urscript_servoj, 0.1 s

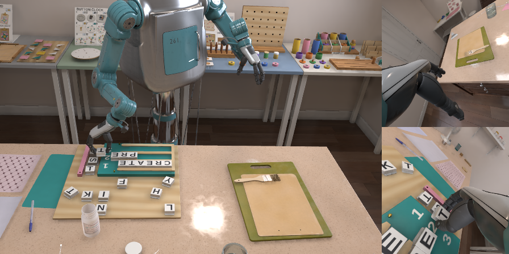R joints -20 10 19 114 -20 -109 105, 168 -467 67, 1 -1 -100, -59 -81 0, 32, tips 15 24 124, 21 70 125, 5 70 126. L joints 24 31 -31 141 20 -111 46, 368 180 290, 0 0 -100, -100 0 0, 96, tips 15 12 123, 21 -106 124, 4 -106 125. Torso joints 552. Base. Camera 1261 -1027 960, -60 59 -54, 67 74 5
servoj([-0.3496, 0.1772, 0.3316, 1.9876, -0.3518, -1.8992, 1.8361]) # right
rq_move(171) # right
set_thumb([0.015, 0.024, 0.124]) # right
set_index([0.021, 0.070, 0.125]) # right
set_middle([0.005, 0.070, 0.126]) # right
servoj([0.4241, 0.5393, -0.5332, 2.4548, 0.3406, -1.9362, 0.8059]) # left
rq_move(0) # left
set_thumb([0.015, 0.012, 0.123]) # left
set_index([0.021, -0.106, 0.124]) # left
set_middle([0.004, -0.106, 0.125]) # left
set_torso([0.552])
set_base([0.000, 0.000, 0.0000])

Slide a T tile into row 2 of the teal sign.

servoj([-0.3323, 0.1662, 0.3416, 1.9608, -0.3533, -1.9104, 1.8571]) # right
rq_move(210) # right
set_thumb([0.015, 0.030, 0.123]) # right
set_index([0.021, 0.066, 0.124]) # right
set_middle([0.005, 0.068, 0.125]) # right
set_base([0.000, 0.000, -0.0001])
